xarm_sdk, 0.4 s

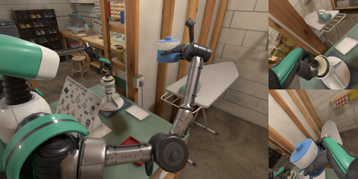R 625 -152 522, 8 93 -37, 100 -9 -1, 91, tips 15 -11 123, 20 95 126, 3 95 126, -13 93 122, -28 94 107. L 585 330 268, -1 1 -100, -99 17 1, 21, tips 13 -23 124, 14 -75 126, 6 -44 65, -10 -41 58, -22 -41 53. Base. Camera -12 -541 738, 61 61 -50, 71 -71 0
right.set_servo_cartesian([624.8, -152.0, 522.3, -177.8, -68.4, 82.9])
right.set_gripper_position(806)
right.move_thumb(14.6, -10.8, 123.4)
right.move_index(20.0, 95.4, 126.2)
right.move_middle(3.2, 95.1, 126.2)
right.move_ring(-13.0, 92.9, 122.0)
right.move_little(-27.8, 94.1, 107.3)
left.set_servo_cartesian([585.1, 330.5, 267.8, 179.4, 0.3, -99.7])
left.set_gripper_position(187)
left.move_thumb(13.3, -23.2, 123.8)
left.move_index(14.4, -75.1, 125.9)
left.move_middle(6.2, -43.6, 65.3)
left.move_ring(-9.6, -41.1, 58.1)
left.move_little(-21.9, -40.8, 52.9)
base.move(0.0, 0.0, 0.0)

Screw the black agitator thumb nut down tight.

right.set_servo_cartesian([624.1, -151.9, 523.1, -177.9, -68.5, 83.0])
right.set_gripper_position(675)
right.move_thumb(16.1, 24.2, 127.4)
right.move_index(19.9, 75.6, 127.2)
right.move_middle(3.9, 83.2, 125.2)
right.move_ring(-12.9, 89.0, 122.2)
right.move_little(-27.8, 94.9, 107.4)
left.set_servo_cartesian([585.5, 328.7, 268.9, 180.1, -0.1, -51.0])
left.set_gripper_position(198)
left.move_thumb(14.3, -21.2, 124.8)
left.move_index(15.4, -73.3, 125.1)
left.move_middle(6.2, -43.4, 72.6)
left.move_ring(-9.6, -40.0, 61.5)
left.move_little(-20.9, -39.8, 56.9)
